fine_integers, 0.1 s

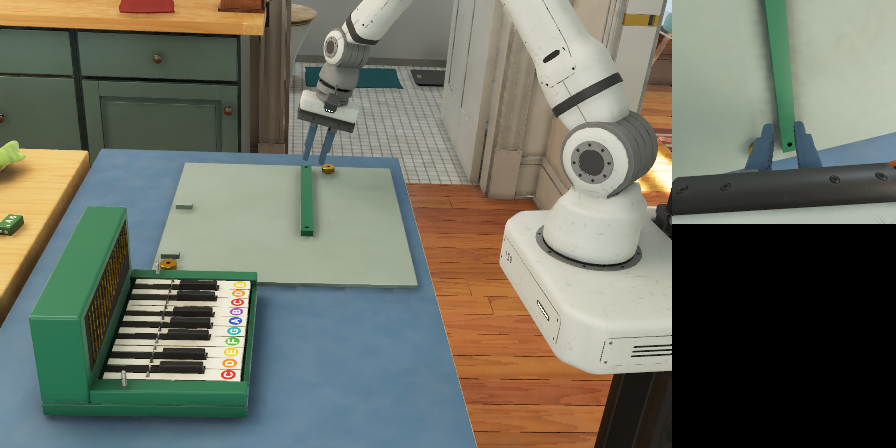R 455 -407 944, 23 -2 -97, 97 -11 23, 22. Camera 647 1046 1571, -15 -87 -47, -99 14 5
45461,-40741,94410,22046,19750,2426,2171

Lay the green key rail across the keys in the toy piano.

45767,-39365,94339,22048,19745,2421,3071
